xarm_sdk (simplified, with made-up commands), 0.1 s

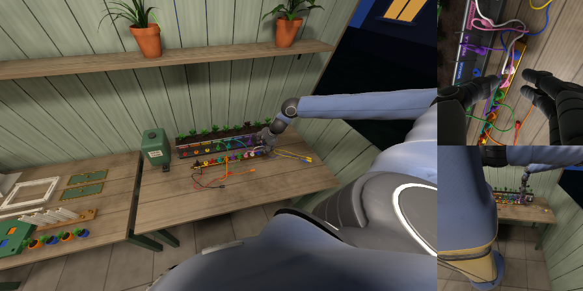R 598 -547 1019, 32 -7 -94, -94 -12 -31, 36, tips 0 -30 177, 15 28 178, -15 29 178. Base. Camera 127 -41 1734, 61 -26 -75, -40 -92 0
arm.set_servo_cartesian([597.8, -547.1, 1018.8, -161.6, -5.7, -84.7])
arm.set_gripper_position(199)
arm.move_thumb(0.0, -29.8, 176.9)
arm.move_index(15.2, 28.1, 178.1)
arm.move_middle(-15.2, 28.6, 178.3)
base.move(0.0, 0.0, 0.0)

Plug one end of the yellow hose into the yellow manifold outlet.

arm.set_servo_cartesian([570.6, -606.8, 1016.0, -164.9, -1.3, -96.8])
arm.set_gripper_position(201)
arm.move_thumb(0.0, -29.1, 176.7)
arm.move_index(15.2, 28.3, 178.0)
arm.move_middle(-15.2, 28.9, 178.2)
base.move(0.0, -0.1, 0.0)
